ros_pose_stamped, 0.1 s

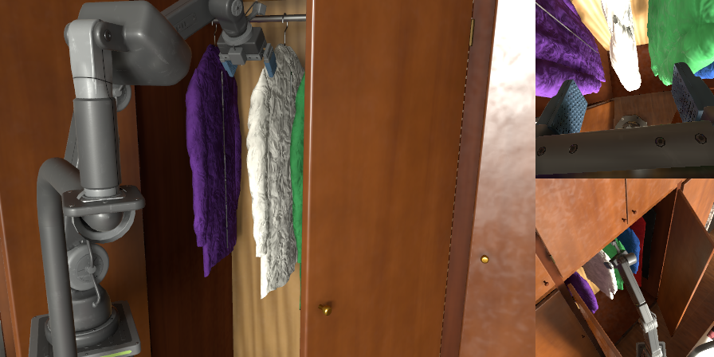R 433 203 1398, 50 50 -71, 70 -71 0, 94. Camera -9 -923 1417, 38 89 -24, 92 -39 0
pose: {position: {x: 0.4325, y: 0.2025, z: 1.3979}, orientation: {x: -0.855, y: -0.352, z: -0.352, w: 0.146}}
gripper: {position: 0.0940}

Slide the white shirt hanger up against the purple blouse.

pose: {position: {x: 0.4451, y: 0.2192, z: 1.3986}, orientation: {x: -0.847, y: -0.343, z: -0.378, w: 0.153}}
